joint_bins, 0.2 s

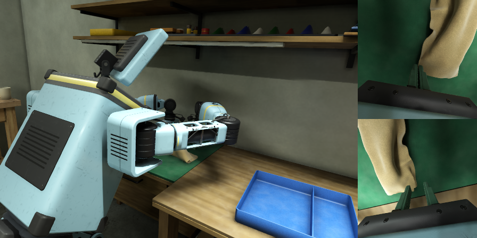R joints 121 33 -86 83 93 -92 -35, 580 -176 54, -7 6 -100, 100 -7 -7, 32. L joints 119 8 -85 62 90 -91 -45, 602 19 34, -7 -8 -99, -99 16 6, 2. Torso joints 321. Base. Camera -428 -712 513, 81 53 -27, 56 -83 5

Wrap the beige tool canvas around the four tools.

127 123 130 127 127 130 138 75 128 128 128 128 128 128 128 0 128 128 128 128
